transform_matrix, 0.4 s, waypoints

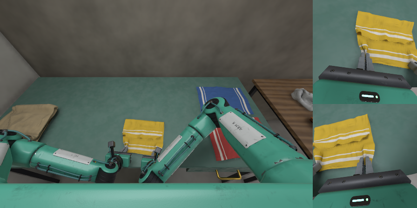R 357 7 817, 72 -6 -70, -10 -100 -1, 6. L 378 170 817, 71 -9 -70, -11 -99 1, 3. Base. Head 0 50. Camera 129 1 1505, 64 0 -77, 0 -100 0
right matrix: 0.691 -0.096 0.716 0.357 -0.073 -0.995 -0.062 0.007 0.719 -0.010 -0.695 0.817; gripper: 0.006
left matrix: 0.698 -0.111 0.707 0.378 -0.069 -0.994 -0.089 0.170 0.712 0.013 -0.702 0.817; gripper: 0.003
base: 0.000 0.000 0.000
head: -0.001 0.873

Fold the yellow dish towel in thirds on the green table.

right matrix: 0.710 -0.104 0.696 0.359 -0.080 -0.995 -0.067 0.005 0.700 -0.008 -0.715 0.819; gripper: 0.007
left matrix: 0.718 -0.103 0.688 0.380 -0.073 -0.995 -0.073 0.171 0.692 0.003 -0.722 0.817; gripper: 0.005
head: -0.001 0.875
